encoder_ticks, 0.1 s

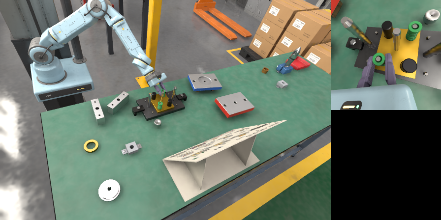R joints -79 50 -38 95 -115 8 -28, 526 505 60, 77 29 -57, 34 -94 -1, 24. Torso joints 428. Camera 1157 94 765, -54 39 -74, 46 88 13
1150,2613,1613,3129,745,2137,1730,24,428

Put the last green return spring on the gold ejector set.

1145,2617,1605,3129,749,2134,1728,34,428
